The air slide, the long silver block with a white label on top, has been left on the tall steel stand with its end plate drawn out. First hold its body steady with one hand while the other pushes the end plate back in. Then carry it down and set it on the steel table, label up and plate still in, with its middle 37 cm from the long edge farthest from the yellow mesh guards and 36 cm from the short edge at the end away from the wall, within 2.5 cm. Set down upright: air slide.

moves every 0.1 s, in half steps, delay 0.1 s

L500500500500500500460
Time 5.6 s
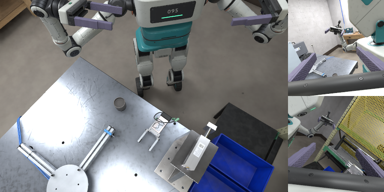C567 R473624377598507481486458410128e401693402 L568626385400507496497509600128e643692411

R509504489502506499500 L500506493500498500460
R523508471504514499500 L497514482500496500460
R539514455510522500500 L496524471502494499460
R550518439513528498500 L495530462502490499460
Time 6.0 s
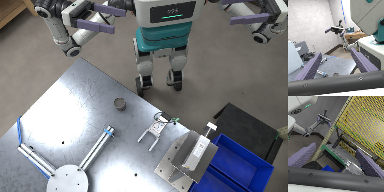C567 R477625373596507475479460411128e401694402 L567628382400507494495509599088e643693411

R555520433513532498500 L494534455503488500460
R556522430513534498500 L494538450503488500460
R556522430515534497500 L492542449502488499460
R556522430515534497500 L491542447502488499460
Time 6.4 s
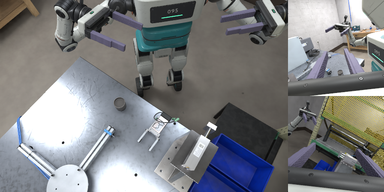C567 R489630358588510453458470414128e397689406 L566636372401507486487508599048e642698413

R547518442510528497500e467406536 L494534455503488500460
R531514458508520497500e485434513 L497524468503490500460
R523510466506516498500e504474475 L497520475500494500460
R522510469506516498500e521502443 L497520475500494500473
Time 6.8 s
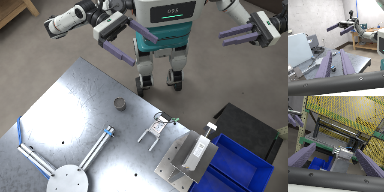C567 R498634347578514439442477422128e391672412 L565643364402508479480506598016e640702415

R525510467506516498500e535510425 L497520472502494499500
R536516454509522499500e556508400 L494526465502492499500
R545522440513530498500 L492536454502488499500
R551524431513534498500 L493542446503486500500
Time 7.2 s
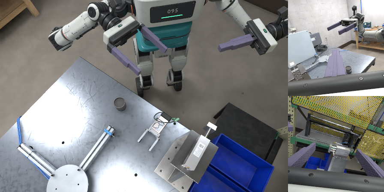C567 R504637338568517429431482430128e399673396 L564648357404508474475506597000e639704415

R551524431513534498500 L494542447503486500500
R550524432513534498500 L492540449502488499500
R548526433513534498500 L490540448502488499500
R548528433516534498500 L488540447503486500500
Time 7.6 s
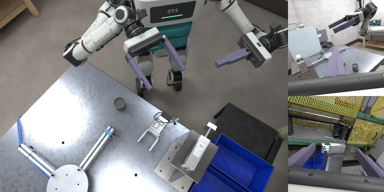C567 R516642323549524416415490448128e420671374 L562657345407509465466504594000e637708416

R548528433516534498500 L490542448503486500500
R548530433513534498500 L490540448502486499500
R545532433513534498500e581454476 L490540448502486499500
R544532434516534498500e571432486 L487540448503486500500
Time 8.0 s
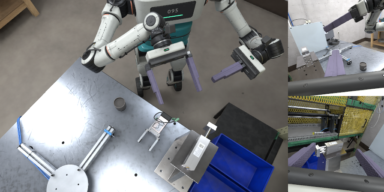C567 R527648309527533410405496470128e442666362 L560666334410510457457503590000e634711416

R541530433516534498500e574426493 L488540449503486500500
R542532432516532498500e582430500 L486538451502488499500
R538534430513532498500e590448504 L485536452502488499500
R536534430513532498500e602474508 L484532457502488499500
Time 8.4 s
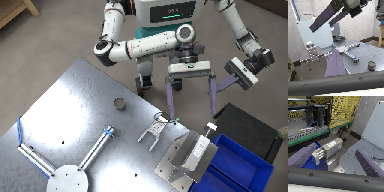C567 R536654294504543410400499495128e459651361 L557675322415511449449501586000e630714414

R534536434515530497500 L486530463502490499500
R527534441514528495500 L485524469503492500500
R516534447510524497500 L486518473503492500500
R506530456509518499500 L485514479502492499500
